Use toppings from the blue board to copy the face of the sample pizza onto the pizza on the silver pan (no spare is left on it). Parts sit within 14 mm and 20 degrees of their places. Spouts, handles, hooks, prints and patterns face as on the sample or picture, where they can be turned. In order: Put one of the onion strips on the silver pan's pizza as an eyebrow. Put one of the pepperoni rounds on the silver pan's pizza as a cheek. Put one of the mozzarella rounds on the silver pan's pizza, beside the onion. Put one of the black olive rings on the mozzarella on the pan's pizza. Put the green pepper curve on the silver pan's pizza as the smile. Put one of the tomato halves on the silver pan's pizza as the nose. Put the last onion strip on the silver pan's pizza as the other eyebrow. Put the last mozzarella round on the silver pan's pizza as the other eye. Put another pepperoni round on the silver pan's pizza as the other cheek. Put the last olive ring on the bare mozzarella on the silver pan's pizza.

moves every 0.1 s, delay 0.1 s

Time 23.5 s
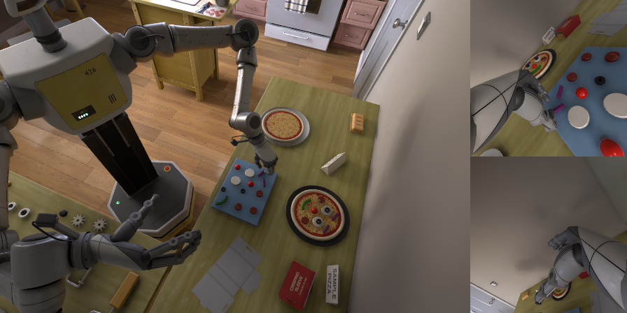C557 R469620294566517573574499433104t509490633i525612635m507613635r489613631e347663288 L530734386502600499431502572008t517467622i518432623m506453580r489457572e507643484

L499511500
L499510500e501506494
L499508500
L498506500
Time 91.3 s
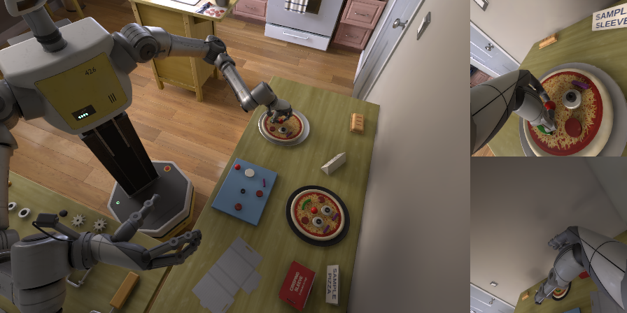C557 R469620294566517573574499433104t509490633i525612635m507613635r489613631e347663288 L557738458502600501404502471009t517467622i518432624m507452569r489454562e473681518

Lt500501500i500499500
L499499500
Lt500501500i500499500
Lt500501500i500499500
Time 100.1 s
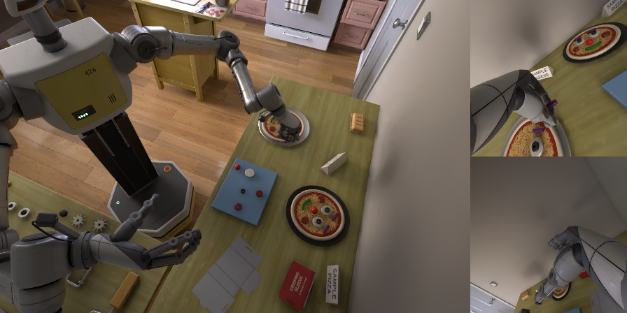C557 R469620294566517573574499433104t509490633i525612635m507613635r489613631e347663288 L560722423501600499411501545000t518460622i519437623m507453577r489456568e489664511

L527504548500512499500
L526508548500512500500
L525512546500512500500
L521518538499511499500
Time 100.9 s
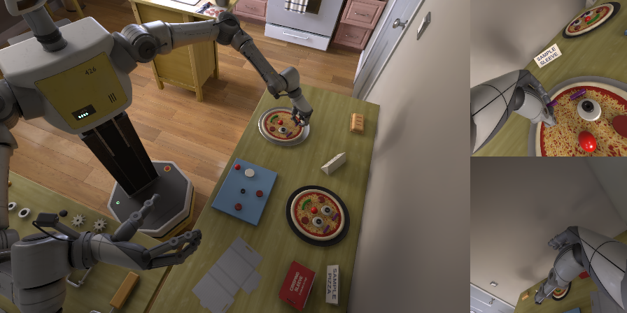C557 R469620294566517573574499433104t509490633i525612635m507613635r489613631e347663288 L577736451501600498427502568000t518460622i519437623m507453577r489456568e490654515

L498509500i500501500m500500499r500500499
L498504500t500499500m500500499
Lt500501500i500499500m500500501r500500501
Lm500500501r500500501
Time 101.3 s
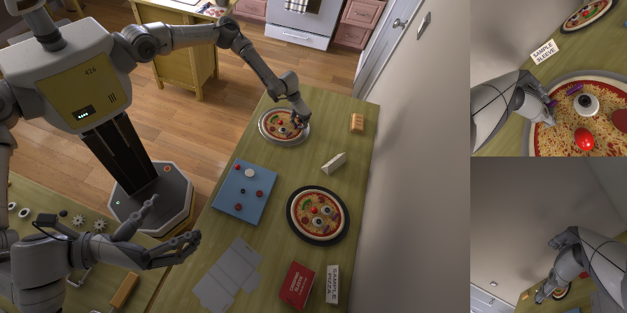C557 R469620294566517573574499433104t509490633i525612635m507613635r489613631e347663288 L577739451501600498427502568000t518460623i519436623m507453576r489456568e489656514

Lt500501500i500499500
Lt500502500i500499500
Lt500503500i500497500
Lt499505500i499496500m500500501
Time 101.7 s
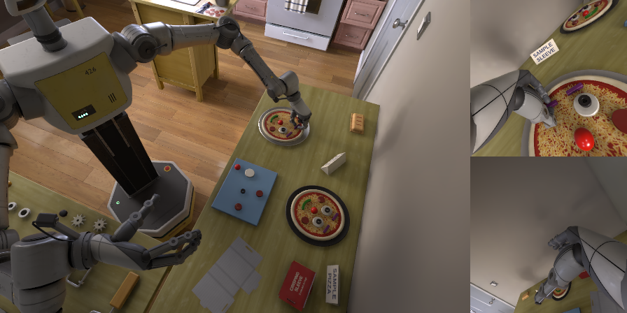C557 R469620294566517573574499433104t509490633i525612635m507613635r489613631e347663288 L577739451501600499427502568003t517463623i519435623m507453577r489456569e489656514

Li499497500m500500502r500500502
hold
Lm499500502r500500502
hold
hold
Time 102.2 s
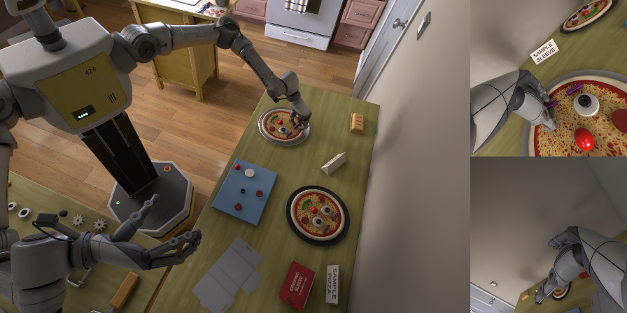C557 R469620294566517573574499433104t509490633i525612635m507613635r489613631e347663288 L577739451501600499427502568008t517466623i518431623m507453580r489456571e489656514

Lm500500501
hold
L498498499
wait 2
L498498500
hold
L499497500
L499491500
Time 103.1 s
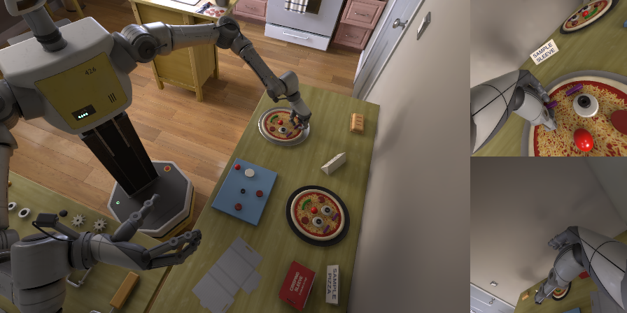C557 R469620294566517573574499433104t509490633i525612635m507613635r489613631e347663288 L577739451501600499427502568008t517466623i518431623m507453580r489456571e489656514

L498483500500501500500t500502499i500499500
L493473495500504500500t499505499i499495500
L487467488500507500500t499509500i499492500
L478470478500510500500t498510500i498490500
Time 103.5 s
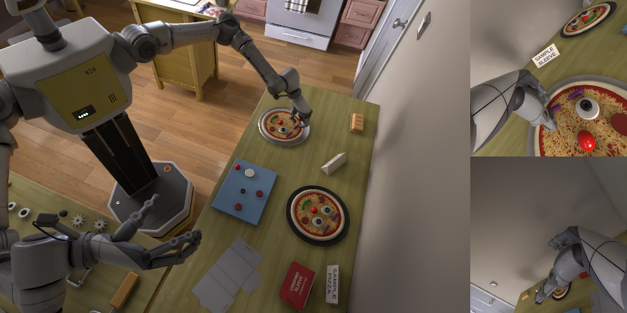C557 R469620294566517573574499433104t509490633i525612635m507613635r489613631e347663288 L576731449502600498429502571013t516470622i518428623m507453580r489456571e490648516

L469478468500513500500t498511501i499490501
L465485462500514500500
L463491461500514501500
L463494461499514501500
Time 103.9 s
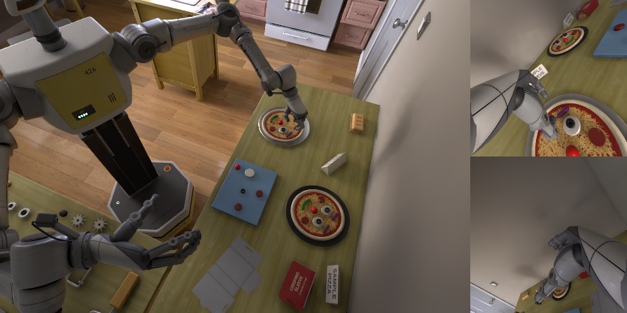C557 R469620294566517573574499433104t509490633i525612635m507613635r489613631e347663288 L563723436502600499444502583030t514481623i516417624m507453580r489456571e490644517

L463496460499514500500
L463497460499514500500
L462498460500514501500
L463499461500514501500
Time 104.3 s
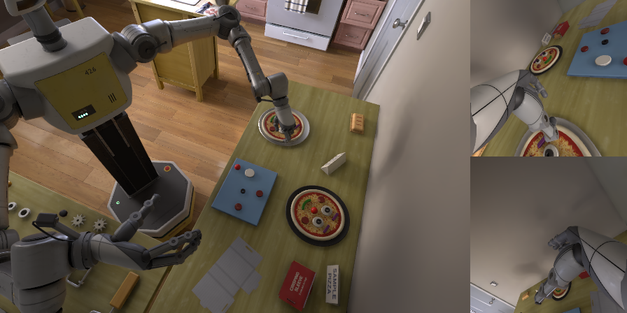C557 R469620294566517573574499433104t509490633i525612635m507613635r489613631e347663288 L548722419501600498462502592031t514482623i516417624m507453580r489456571e492648513

L463500461499514500500
L463501461499514500500
L463503461500513501500
L464505462500513501500
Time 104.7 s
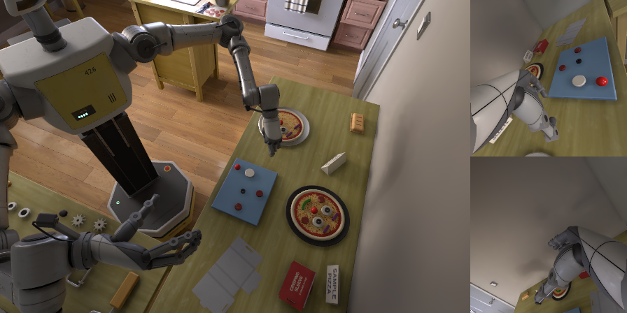C557 R469620294566517573574499433104t509490633i525612635m507613635r489613631e347663288 L532723402501600498482502598031t514482623i516417624m507453580r489456571e495656506

L467508465499513500500
L472511470499511500500
L478513477500509500500
L486514486500507500500
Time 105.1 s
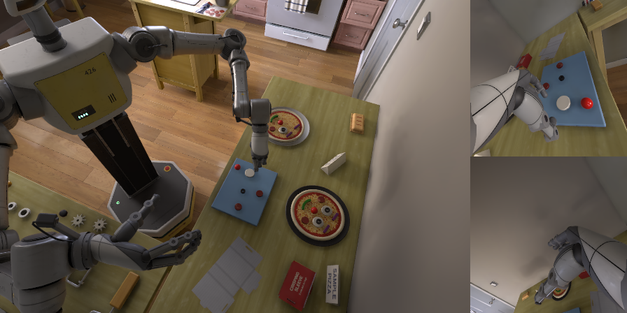C557 R469620294566517573574499433104t509490633i525612635m507613635r489613631e347663288 L519727388500600498499502600031t514482623i516417624m507453580r489456571e497665497

L492513493499505500500
L496507498
hold
L499499501500500500500
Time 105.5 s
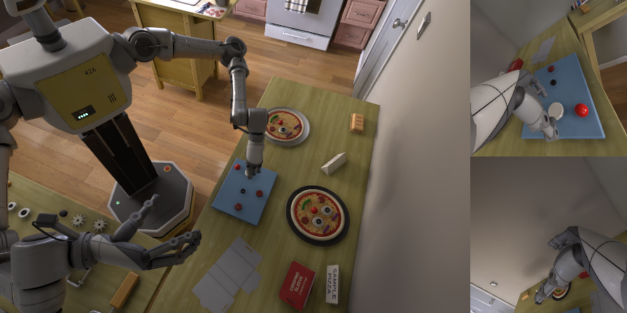C557 R469620294566517573574499433104t509490633i525612635m507613635r489613631e347663288 L516732385500600498505502600031t514482623i516417624m507453580r489456571e497667495

hold
L499499500
L499503500
L498507500
L498509500
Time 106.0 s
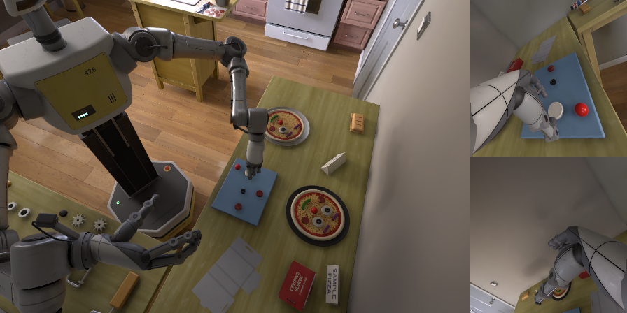C557 R469620294566517573574499433104t509490633i525612635m507613635r489613631e347663288 L517733385500600498505502600031t514482623i516417624m507453580r489456571e496668495

L499509500
L499507501
L499505501
L498503500
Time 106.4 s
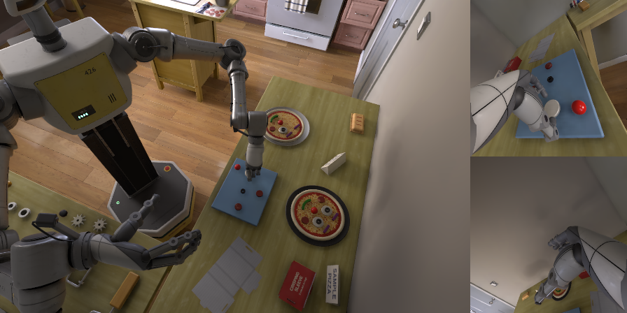C557 R469620294566517573574499433104t509490633i525612635m507613635r489613631e347663288 L516737385500600498505502600031t514482623i516417624m507453580r489456571e496670494

L498502500
hold
hold
Lt500498499i500501499
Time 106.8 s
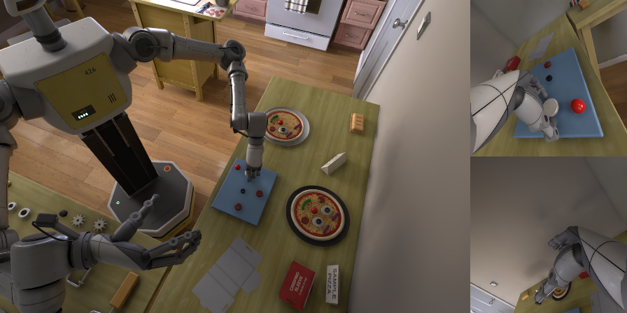C557 R469620294566517573574499433104t509490633i525612635m507613635r489613631e347663288 L516738385500600498505502600031t514482623i516417624m507453580r489456571e496671494

Lt501494499i500505499
Lt502491499i501508499
Lt501490500i501510500
Li501505500
Lt500502500i500501500
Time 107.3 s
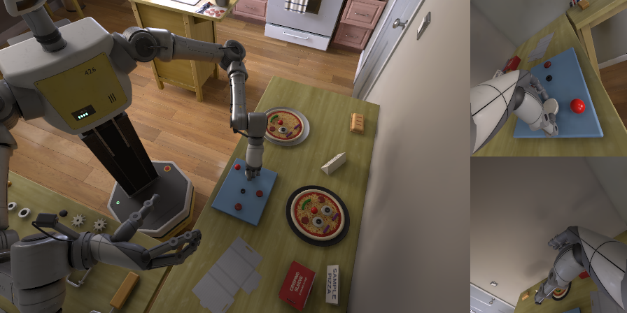C557 R469620294566517573574499433104t509490633i525612635m507613635r489613631e347663288 L516738385500600498505502600019t516474622i517424624m507453580r489456571e496671494

Lt500499499i501504498m500500499
Lt500496498i501507497m500500496r500500497
Lt500491498i501509497
L499500500t500493498m500500497r500500497
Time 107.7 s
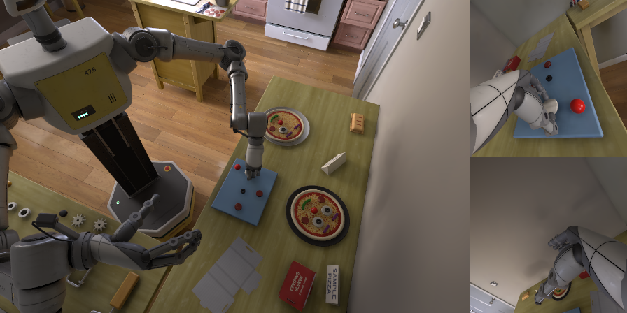C557 R469620294566517573574499433104t509490633i525612635m507613635r489613631e347663288 L516738385500600498505502600014t516472621i518429622m507453578r489456569e496671494

Lt500496500i501504500m500500497r500500497
L499501500t499499501i500501501m500500497r500500497
L499502500t499499501i500501501m500500497r500500497
L498502501t500498500i500502500m500500497r500499497
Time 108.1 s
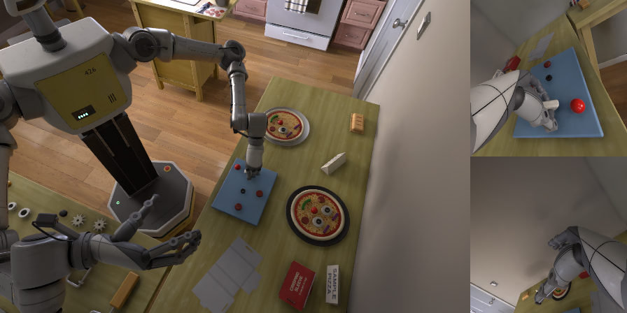C557 R469620294566517573574499433104t509490633i525612635m507613635r489613631e347663288 L516739385500600498505502600009t517468621i519433622m507453574r489456565e495671494

L498502501t500498500i500502500
Lt500499500r500499500
Lt500499500m500500501
hold
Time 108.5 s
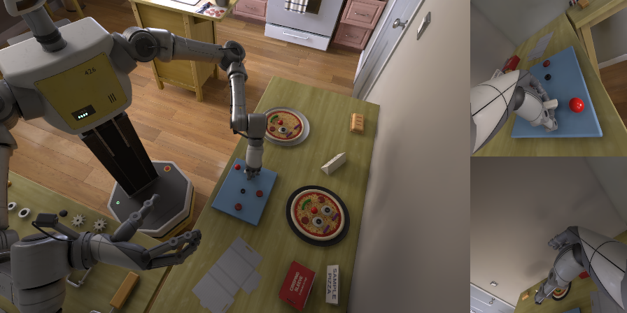C557 R469620294566517573574499433104t509490633i525612635m507613635r489613631e347663288 L516739385500600498505502600007t517467621i518434622m507453571r489455564e495671494

Lm500500502r500500501
Lt499500500m500500502r500500502
Li500500501m500500502r500501502
Lm500500502r500501502
L499498500t499500500m500500502
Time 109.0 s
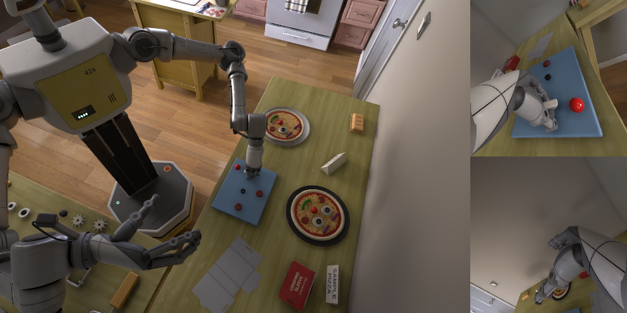C557 R469620294566517573574499433104t509490633i525612635m507613635r489613631e347663288 L516739385500600498505502600007t517467621i519434623m507453574r489456566e495671494

L499497500
L499496500t499499500
L499495500i500501499
L499493500i500502499
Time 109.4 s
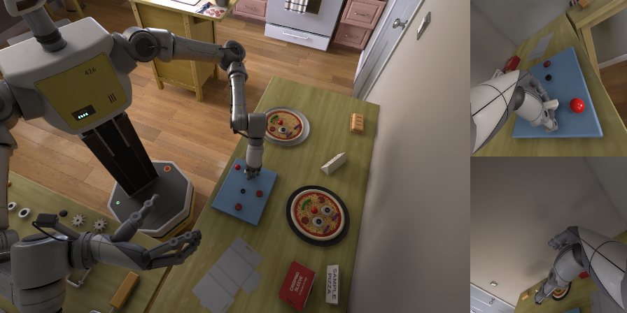C557 R469620294566517573574499433104t509490633i525612635m507613635r489613631e347663288 L516738385500600498505502600008t517467622i518433623m507453576r489456567e496671494

L499491500
L498489500t499499500
L498488501
L499489501t499499500
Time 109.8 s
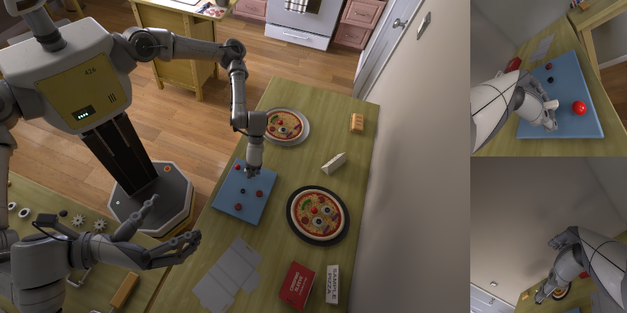C557 R469620294566517573574499433104t509490633i525612635m507613635r489613631e347663288 L516734385500600498505502600008t517468622i518433623m507453576r489456567e496669495

L499490500
L499493500
hold
hold
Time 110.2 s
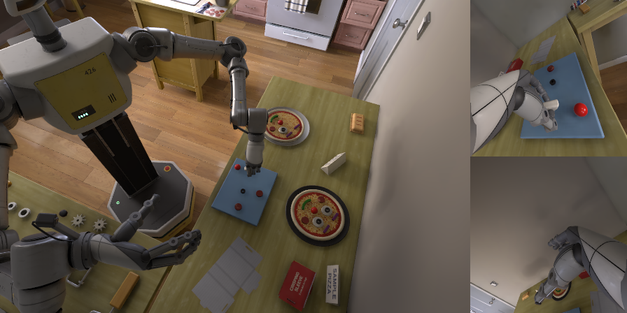C557 R469620294566517573574499433104t509490633i525612635m507613635r489613631e347663288 L516732385500600498505502600008t517468622i518433623m507453576r489456567e497667495

hold
L501491502t499498500
L504484507t499498500
L512480518t499498500
L521480530t499498500
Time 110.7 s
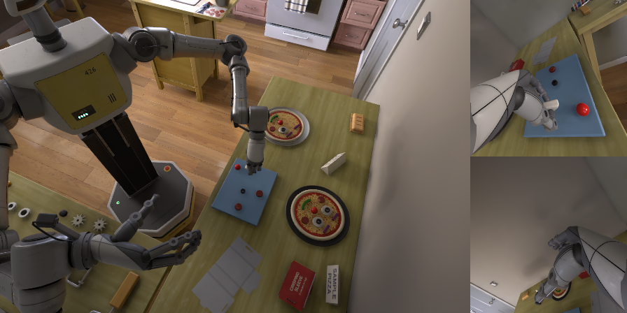C557 R469620294566517573574499433104t509490633i525612635m507613635r489613631e347663288 L518728387500600498505502600008t517467622i518433623m507453576r489456567e497662498

L528483539t499499500
L531489544r500500501
L533493545m500500501
L533495545i500501500r500500501
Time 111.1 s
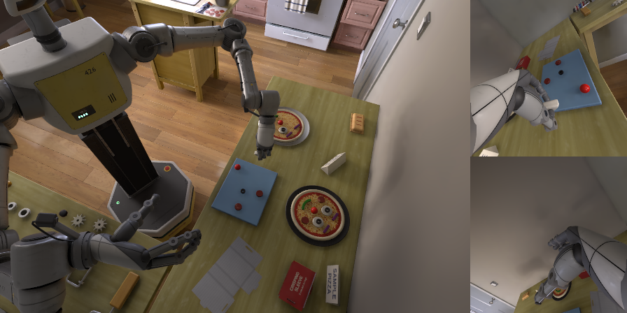C557 R469620294566517573574498433104t509490633i525612635m507613635r489613631e347663288 L531722404500600497505503600007t517467623i518433623m507453576r489456567e496649507

L533497545m500500502r500500501
L532498545r500500501
L532499545r500500501
L533500546r500500501
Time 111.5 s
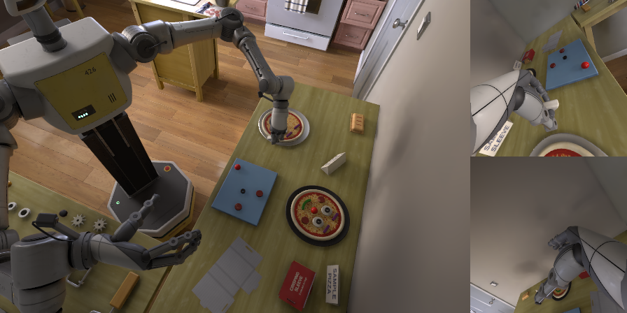C557 R469620294566517573574499433104t509490633i525612635m507613635r489613631e347663288 L546721423500600497505503600007t517467623i518433623m507453577r489456568e493645512

L533502545m500500501
L532504545r500500501
L531508544e505513490
L530513542e508516484
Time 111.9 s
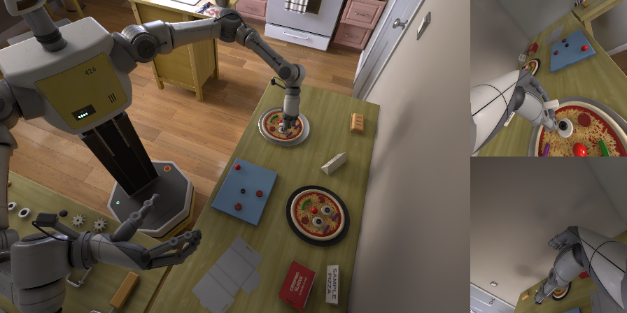C557 R469620294566517573574499433104t509490633i525612635m507613635r489613631e347663288 L561723443500600497505503600007t517467623i518433623m507454578r489456570e493649511

L525519534
L518525525
L508526513
L501522504
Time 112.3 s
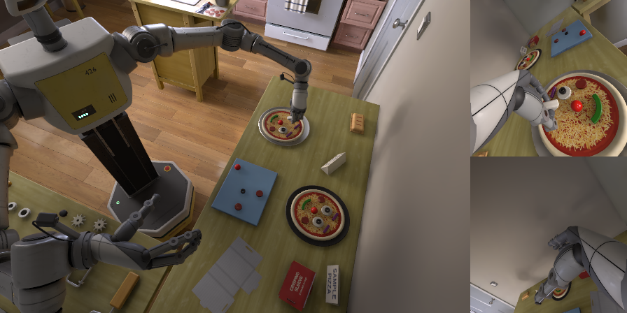C557 R469620294566517573574499433104t509490633i525612635m507613635r489613631e347663288 L571732456499600496505504600007t517467623i518433623m507454578r489456570e496658504

L498515500
L498510499i500501500
hold
Lt500501500i500499500
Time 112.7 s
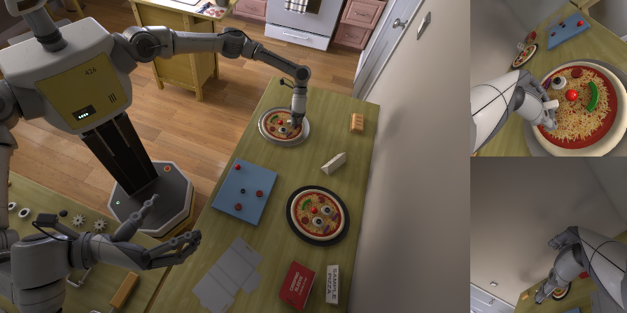C557 R469620294566517573574499433104t509490633i525612635m507613635r489613631e347663288 L571739456500600497505503600008t517467623i518433624m507454578r489456570e496661502

hold
L498499500t500501500i500499500
Lt500502500i500499500
Lt499504500i499497500
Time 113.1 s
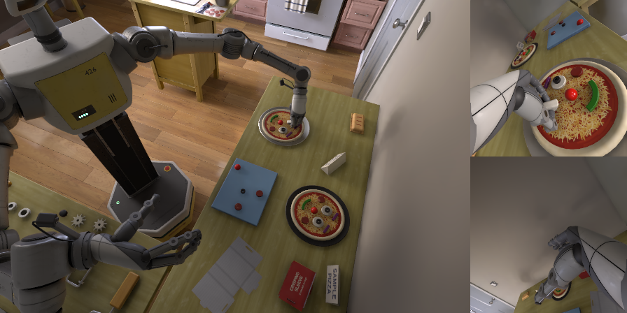C557 R469620294566517573574499433104t509490633i525612635m507613635r489613631e347663288 L571739456500600498505502600009t517468623i518431624m507453578r489456570e496661502

Lt499507500i499493500
Lt499508500i499491500m500500501r500500501
Lt499509500i499490500m500500502
Lt499508500i499492500
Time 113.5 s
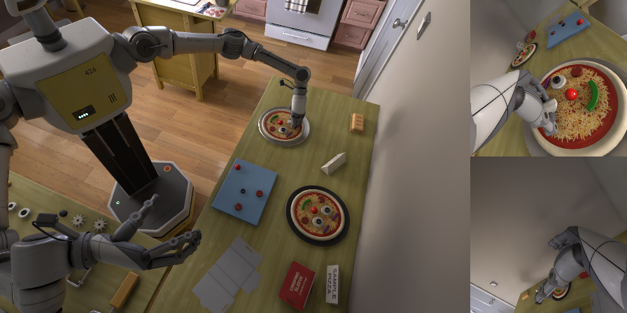C557 R469620294566517573574499433104t509490633i525612635m507613635r489613631e347663288 L571739456500600498505502600021t515476623i517423624m507453579r489456570e496661502

Lr500500501
hold
hold
hold
hold
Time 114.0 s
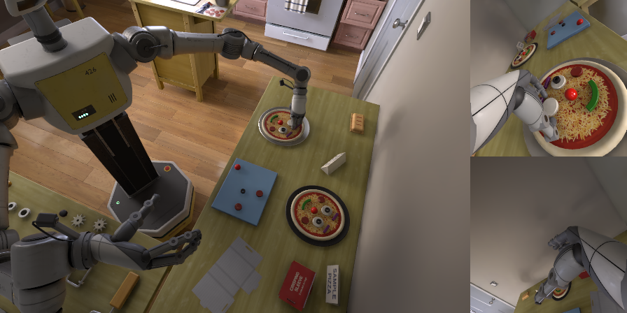C557 R469620294566517573574499433104t509490633i525612635m507613635r489613631e347663288 L571739456500600498505502600031t514482623i516417624m507453580r489456571e496661502

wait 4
L498490500
L498481499t500497500i500502500
L495471493500498500500t501494500i501505500
L491466484500495500500
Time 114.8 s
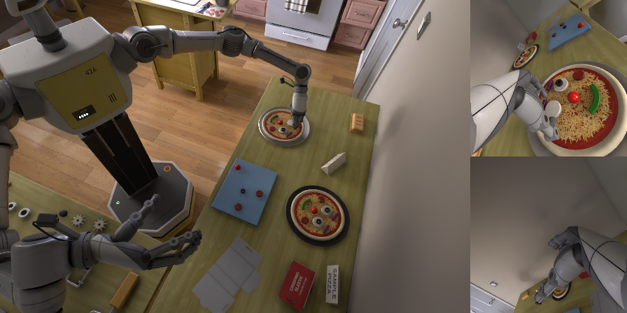C557 R469620294566517573574499433104t509490633i525612635m507613635r489613631e347663288 L570732455500600498504502600027t515480623i517419624m507453580r489456571e495657505

L484470471500493500500i500504500e497475515
L478479458500492500500
L476487452499492500500
L476491450499492500500t500501500
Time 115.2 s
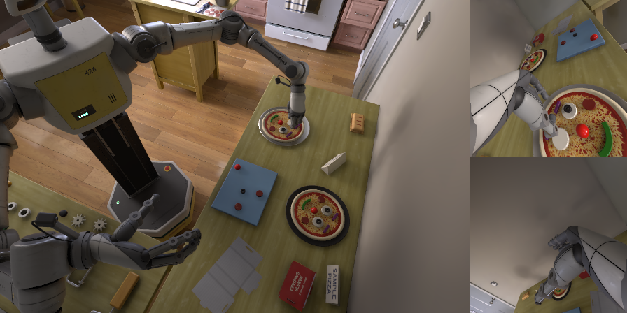C557 R469620294566517573574499433104t509490633i525612635m507613635r489613631e347663288 L563723439500600498493502600022t515477623i517423624m507453580r489456571e494647511

L476494450499491500500t500499500
L475496450499491500500
L475498450499491499500
L475498450499492499500
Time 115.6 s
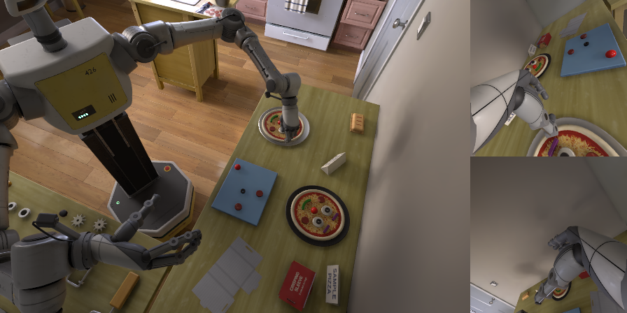C557 R469620294566517573574499433104t509490633i525612635m507613635r489613631e347663288 L553722418500600499480501598021t515476623i517423624m507453580r489456571e496646508

L475498449499492500500
L476499450499491500500
L476500450499491500500
L475500451500491499500
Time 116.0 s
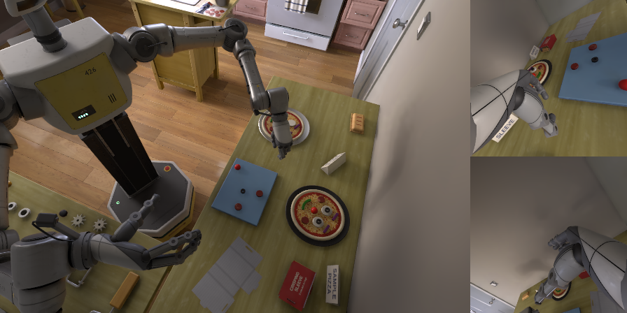C557 R469620294566517573574499433104t509490633i525612635m507613635r489613631e347663288 L543722396500600498468502595021t515476623i517423624m507453580r489456571e498656500

L475501450500491499500
L476502450499492499500
L477505452499492500500
L478508455500492500500
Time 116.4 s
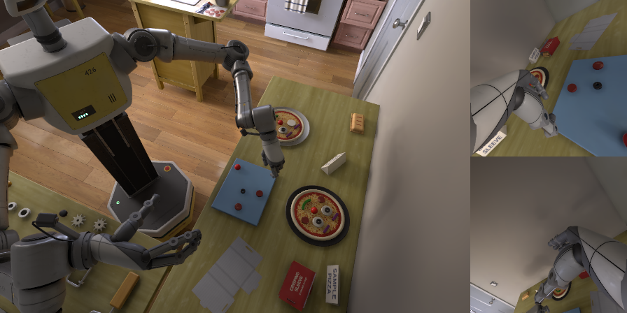C557 R469620294566517573574499433104t509490633i525612635m507613635r489613631e347663288 L533723375501600498456502590021t515476623i517423624m507453580r489456571e499671485

L480512462500493499500
L484514470500494499500
L489514482499496500500
L494513491499497500500
